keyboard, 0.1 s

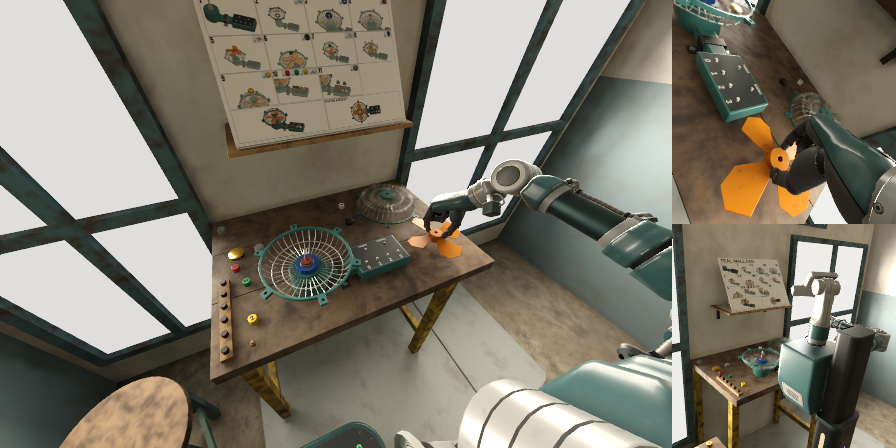R 275 437 464, -1 100 0, -80 -1 60, 16, tips 16 25 124, 16 68 125, 7 44 64, -9 41 57, -22 41 52. Base. Head -21 43. Camera 499, -1 66 75, 100 2 0

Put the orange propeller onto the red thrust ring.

> a11 r14 s4 x15 middle 0 1 -2 ring -1 1 0 little 0 0 -1
